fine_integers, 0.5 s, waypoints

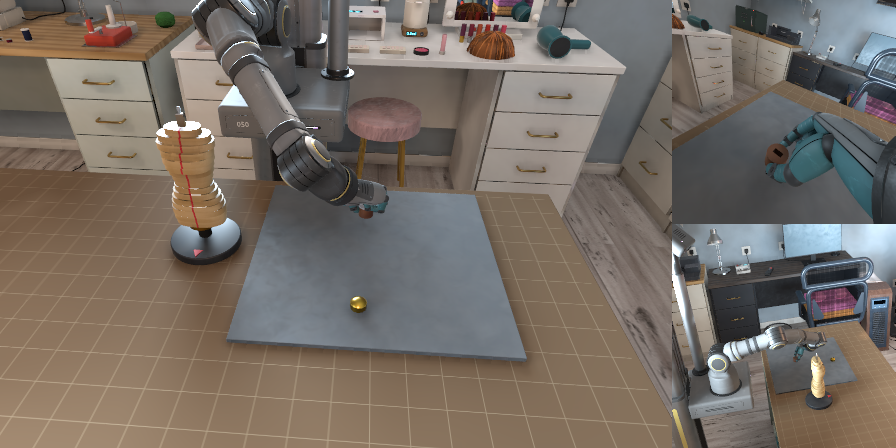R 431 249 61, -50 -4 -87, -8 100 0, 12, tips 13 22 104, 14 57 105, 5 37 59. Base. Camera 1105 236 549, -79 -5 -62, -7 100 1
43100,24915,6071,1096,-26188,298,1182,1274,2224,10406,1366,5679,10456,545,3652,5915,0,0,0

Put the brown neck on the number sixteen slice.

45163,15706,15136,-4506,-25810,-1211,0,1389,3643,10029,1525,4277,10071,546,3655,5560,2,-31,2
